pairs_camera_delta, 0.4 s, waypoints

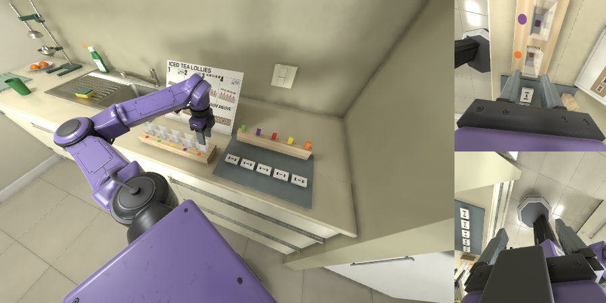R 361 198 152, 0 64 77, 15 76 -63, 94. L -93 -56 630, 0 64 77, 37 -71 60, 39. Head 46 50. Camera 563, 0 -64 -77

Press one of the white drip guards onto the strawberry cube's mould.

R: position x=+1 y=+0 z=+0 | L: position x=+110 y=+55 z=+12 rotation rx=-0.1 ry=+0.0 rz=+0.1 grip=+17
